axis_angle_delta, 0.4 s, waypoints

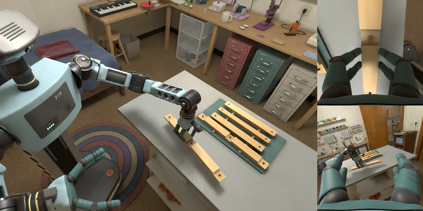R 479 -167 1150, 66 75 -7, 72 -65 -24, 112, tips 19 -66 131, 19 66 131, -19 66 131, -19 -66 131. L 606 235 879, 7 -5 -100, -58 -82 0, 34, tips 19 25 131, 19 -26 132, -19 -25 132, -19 25 132. Base. Camera 659 -296 1625, -24 64 -73, 92 38 3

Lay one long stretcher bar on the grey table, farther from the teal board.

right position: -0.1 0.1 0.0; rotation: -0.81 0.48 -0.32 0.1
left position: -8.7 5.5 0.1; rotation: 0.00 -0.01 1.00 25.6; gripper: 1.9; thumb: 0.0 -1.2 -0.4; index: 0.0 1.7 -0.5; middle: 0.0 1.7 -0.5; ring: 0.0 -1.7 -0.5
base: 0.0 0.0 0.0
